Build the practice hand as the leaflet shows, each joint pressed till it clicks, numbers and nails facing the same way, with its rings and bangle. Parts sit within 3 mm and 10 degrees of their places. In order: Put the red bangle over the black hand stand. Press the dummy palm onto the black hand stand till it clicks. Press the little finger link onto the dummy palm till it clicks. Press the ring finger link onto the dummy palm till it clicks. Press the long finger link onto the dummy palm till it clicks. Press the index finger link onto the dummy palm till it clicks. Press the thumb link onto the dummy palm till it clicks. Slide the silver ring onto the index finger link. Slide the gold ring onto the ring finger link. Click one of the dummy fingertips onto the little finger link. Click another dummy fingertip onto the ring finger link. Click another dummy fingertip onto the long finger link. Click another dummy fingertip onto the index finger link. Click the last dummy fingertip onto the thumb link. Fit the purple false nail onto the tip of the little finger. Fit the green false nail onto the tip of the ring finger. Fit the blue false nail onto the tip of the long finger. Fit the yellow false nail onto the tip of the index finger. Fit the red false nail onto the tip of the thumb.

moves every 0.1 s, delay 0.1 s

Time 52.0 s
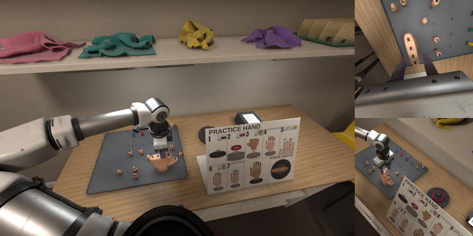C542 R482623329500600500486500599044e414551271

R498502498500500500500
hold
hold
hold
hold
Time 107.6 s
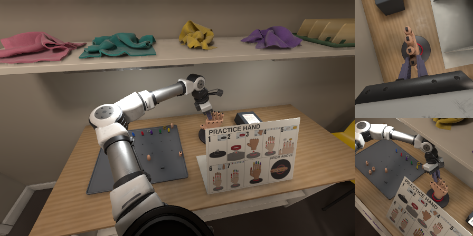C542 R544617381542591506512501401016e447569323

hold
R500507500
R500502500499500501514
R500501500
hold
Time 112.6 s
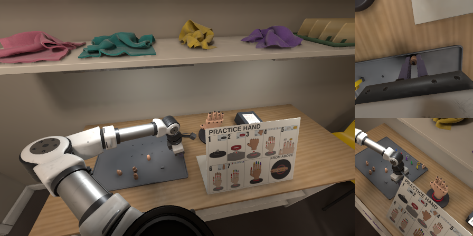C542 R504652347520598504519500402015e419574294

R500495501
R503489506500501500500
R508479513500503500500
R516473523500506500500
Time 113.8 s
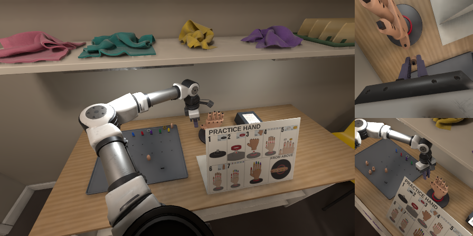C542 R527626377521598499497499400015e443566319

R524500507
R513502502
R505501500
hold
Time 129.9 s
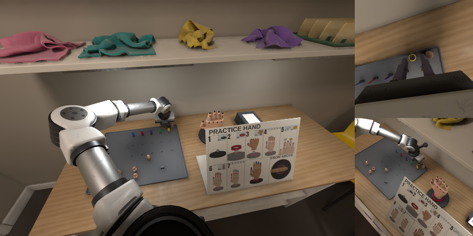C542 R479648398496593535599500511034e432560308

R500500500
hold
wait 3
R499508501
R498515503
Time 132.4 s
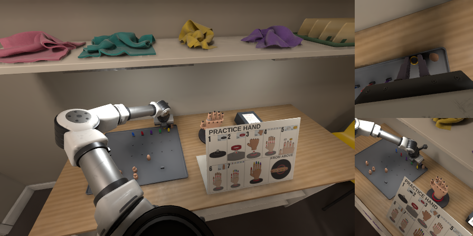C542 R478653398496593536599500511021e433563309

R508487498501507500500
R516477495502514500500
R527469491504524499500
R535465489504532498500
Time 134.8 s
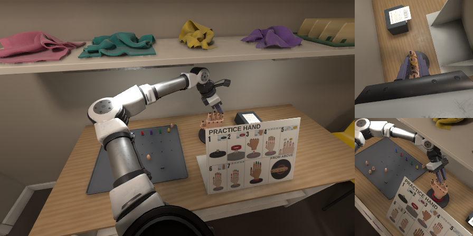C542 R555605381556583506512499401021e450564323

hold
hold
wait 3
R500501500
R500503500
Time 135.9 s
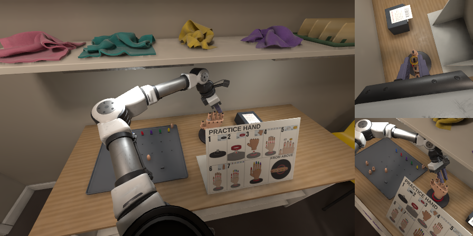C542 R555606382556583506511499401021e450565323

R501503500
R502503500500500501500
R503502500500500504500
R502502500500500508500
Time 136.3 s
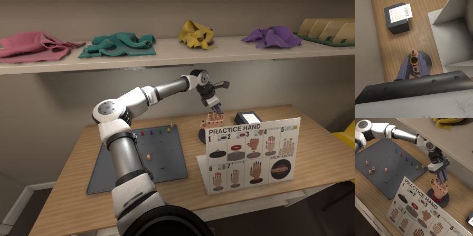C542 R555608382555583506511500401021e451565324

R501502500499500510500
R501504501499500511500
R501505501499500511500
R501505500499500509500
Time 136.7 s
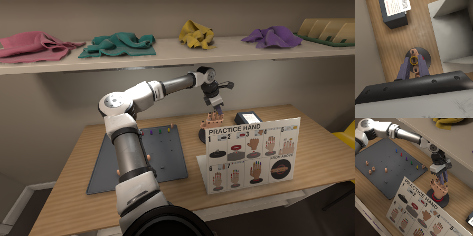C542 R555609382542591505511500401021e459559326

R500505500
R500506500
R500507501500500500500
R500506500
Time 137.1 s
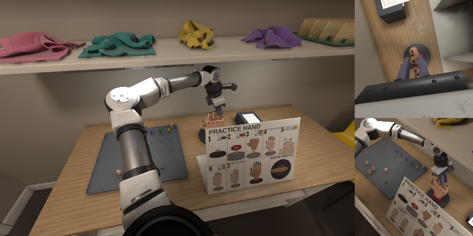C542 R555611382536593504511500401021e460558327

R500506500
R500506500
R500506500
R501506500
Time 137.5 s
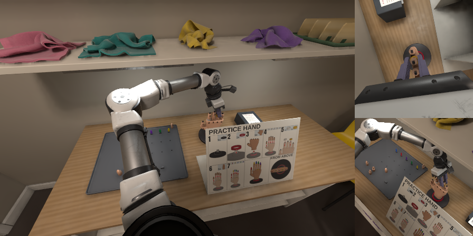C542 R555614382536593504511500401021e460559327

R501506500
R500506500
R500506500
R500506500
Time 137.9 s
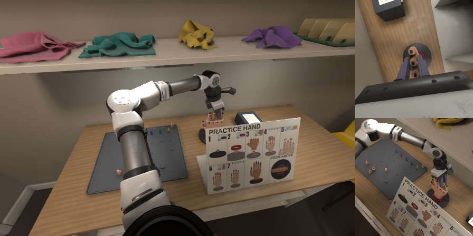C542 R556616382536593504511500401021e460560327

R500506500
R500506500
R500506501
R500505500
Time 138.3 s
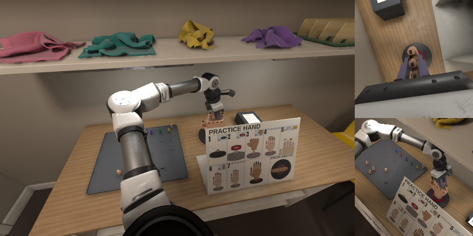C542 R555619382536593504511500401021e460562328

hold
hold
R500501500
R500501500500500500513
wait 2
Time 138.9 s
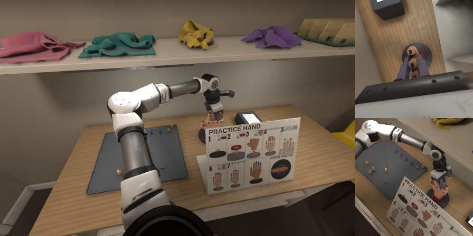C542 R555619382536593504511500401021e460562328

hold
hold
R500499500
R498498500
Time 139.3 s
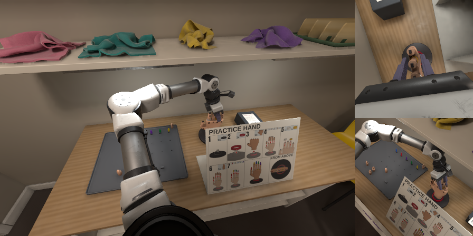C542 R555620382536593504511500401034e460562328

R489493499500499500500
R476488498500498500500
R462490496500496499500
R452496494500495498491
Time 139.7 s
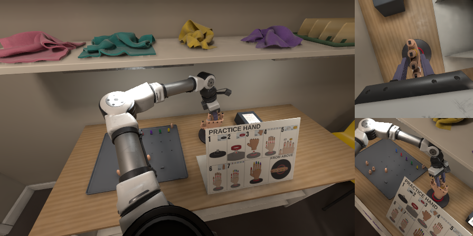C542 R546616381536593506514500401034e452560323

R447501491500494498500
R447504487500494498500
R449507481500493498500e459499463
R451510476500493498500
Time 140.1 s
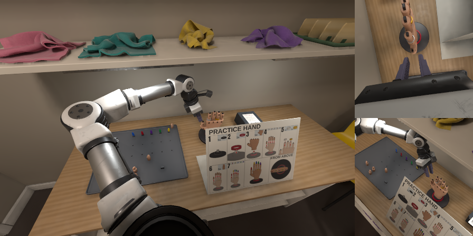C542 R527617377539592509522500402025e438561314

R452512472500493498500
R454513470501494498500
R455513469501494498500
R455513468500494498500
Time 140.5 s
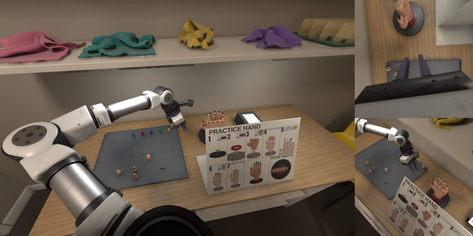C542 R504623363541590515533501405025e418563289

R454514469500493498500
R455514469500493498500
R455514469500494498500
R455513469501494499500
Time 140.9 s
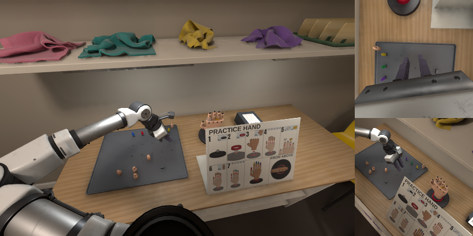C542 R487628352541589519541501409025e410566271

R454513469501493499500
R454513469500493498500
R455514470500494498500
R456514471500494498500
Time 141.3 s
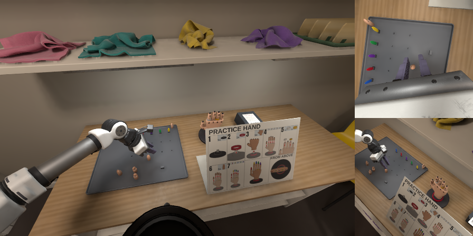C542 R465634337542587525551501414025e406573239

R460515473500495499500
R466516477500496499500
R474516482
R481514487
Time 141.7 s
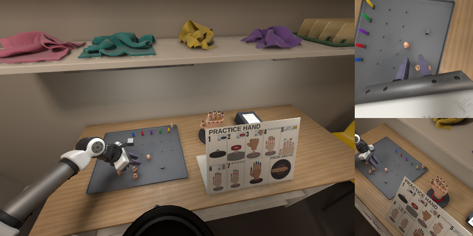C542 R450641327542586528556500417025e409578223

R490509493
R496504497
hold
hold
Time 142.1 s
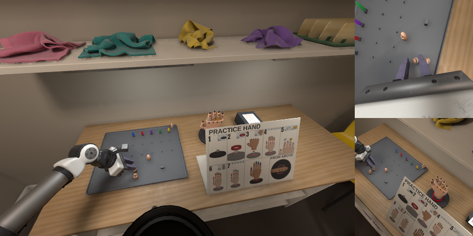C542 R447643325542586528555500417025e409579220

hold
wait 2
R500507500500498500500
R501514500500496500500
R501518500
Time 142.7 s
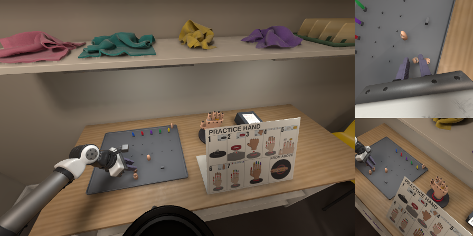C542 R447645325541587528557500418025e409580220

R500517499
R500517500
R500515500
R500509500
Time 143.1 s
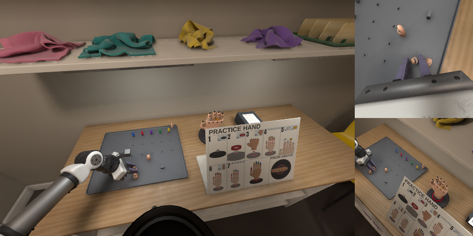C542 R448652325541587529558500419025e409583220

hold
hold
R500500500500500500475
hold
hold
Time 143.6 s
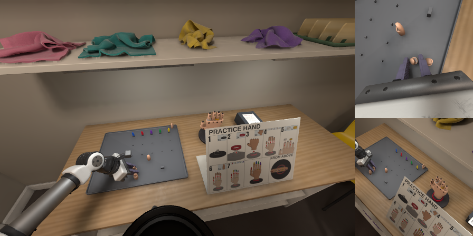C542 R448654325541587529558500419023e409584221

hold
hold
hold
R500494500
R500489500
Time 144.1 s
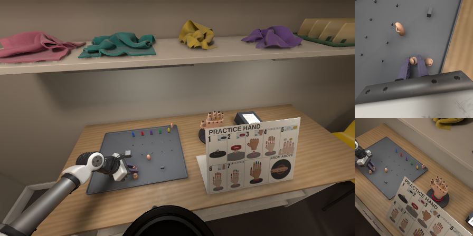C542 R448654325541587529558500419017e409584221

hold
R501495500
R506489502500502500500
R514480506500504500500
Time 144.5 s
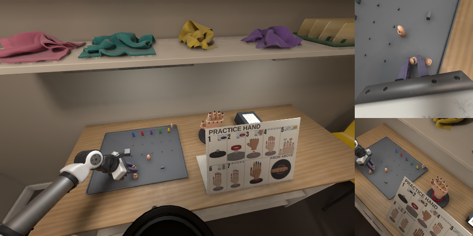C542 R448650325541587529558500419017e409582221

R527475512500507500500
R538474516500509500500
R544477518500510500500
R546480520500511500500
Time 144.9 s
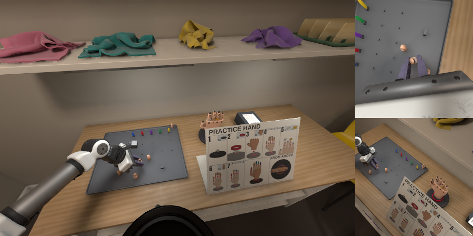C542 R458641329543587525551500414017e407577229

R548481520501511500500
R548482520501511499500
R547481520500510499500
R546481521500510499500
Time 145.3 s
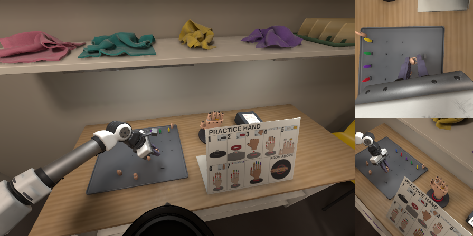C542 R478633338546587518536500407017e406574249

R547482520500511500500
R547482520500511500500
R547482520501511500500
R547481520501510499500
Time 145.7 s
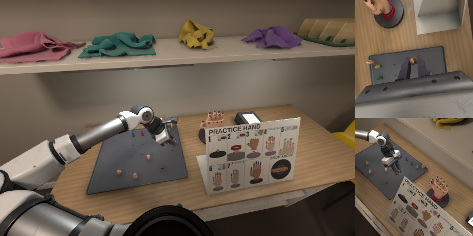C542 R501624347549587509519500402017e412569278

R547481520500510499500
R546481520500510500500
R546482521500511500500
R547482521501511500500
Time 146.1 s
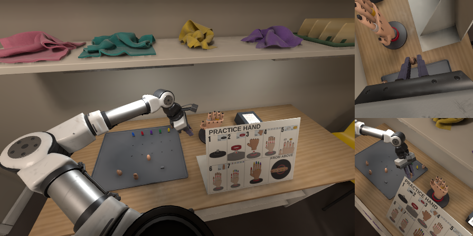C542 R521616356550587502504500400017e424566299

R547482521501510500500
R546482520500510500500
R546483520500510499500
R545486520501509499500
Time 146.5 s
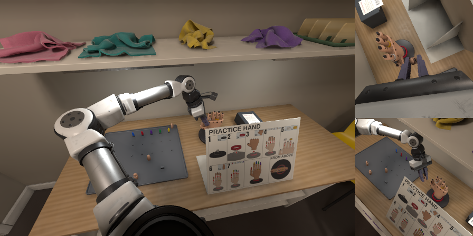C542 R541608364550587493488499401017e441564317

R543492519501505500500
R539498520
R530501522
R520502523
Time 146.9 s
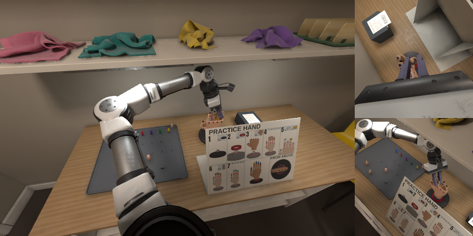C542 R556605371549587490481500402017e454564325

R509502524
R501501522
R498501513
R499500504
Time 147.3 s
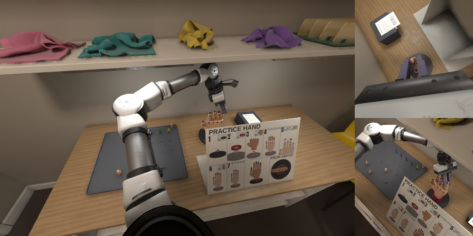C542 R562606381549586491482500402017e463565330

hold
hold
hold
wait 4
R500502500
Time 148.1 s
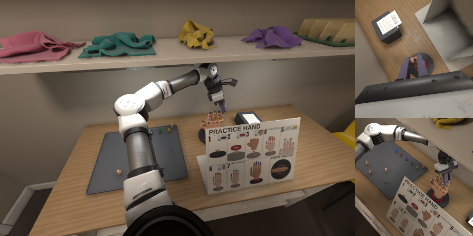C542 R561606382549586491482500402017e463565330

R500504500
R500505499
R500505499
R500506500
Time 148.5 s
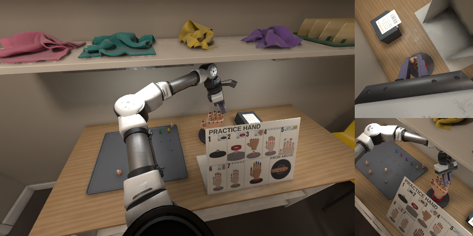C542 R561608382549586491482500402017e463566330

R500506500
R500508500
R500509500
R500511500
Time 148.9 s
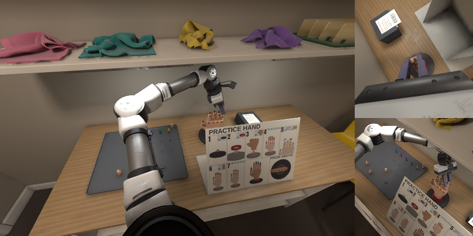C542 R561609382550586491482500402017e463567330

R500512500
R500512500
hold
hold
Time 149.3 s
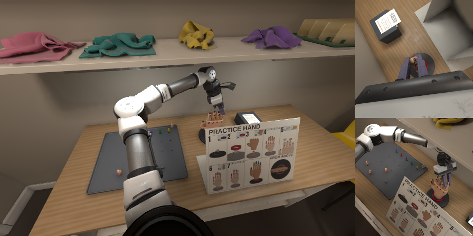C542 R562610382551586492482501402017e462568330

R500506500
R500503500499500501513
R501502500
hold
hold
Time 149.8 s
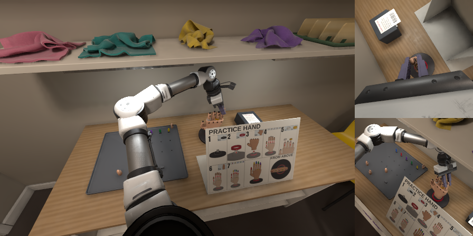C542 R561610382550586491482500402017e463567330

hold
R500500500
R499497500
R499486500
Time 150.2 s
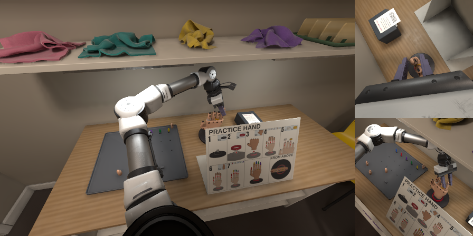C542 R562610382550586491482500402030e463567330

R496477500
R482478498500499500500
R465487496500498500500e473491486
R453494495500497499500
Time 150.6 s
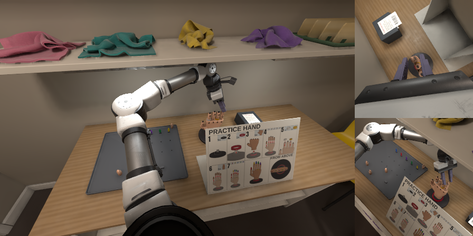C542 R556602381550586491483500401030e457563327

R449498494500496498500
R448502492499496498500
R448505489499496499500
R451509482499496499500
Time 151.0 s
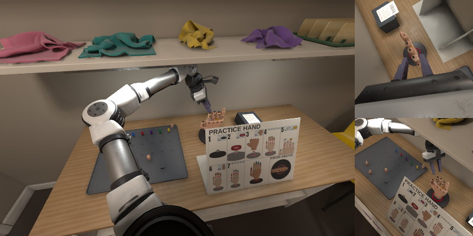C542 R535602379553585494489500401030e440565316

R453513476500496499500
R456517472500497499500
R459520469500497499500
R460521468499496499500
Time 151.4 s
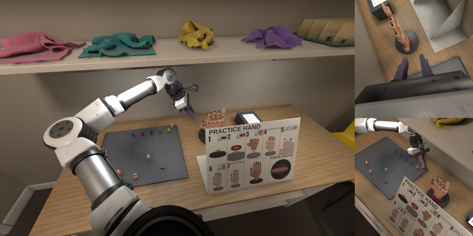C542 R517607370554584497494501400030e427569304

R460521467499496499500e470511452
R460520468500496498500
R461520467500497498500
R460520468499497499500
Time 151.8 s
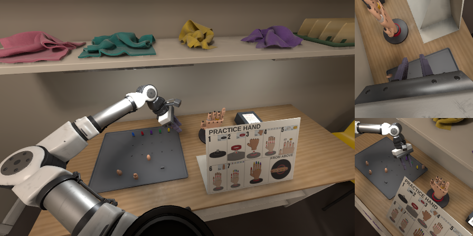C542 R498616355556583501501501400030e411577278

R460520468499496499500
R460521468499496499500
R460521467500496499500
R460520468500496499500
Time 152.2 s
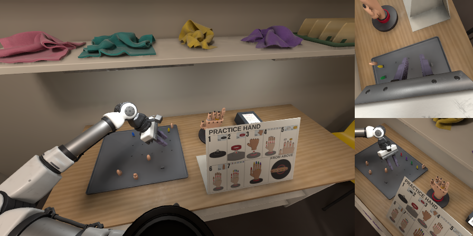C542 R483624343558582504506500400030e407582261

R460520468500497499500
R460521468499497499500
R461521469499496499500
R466520472
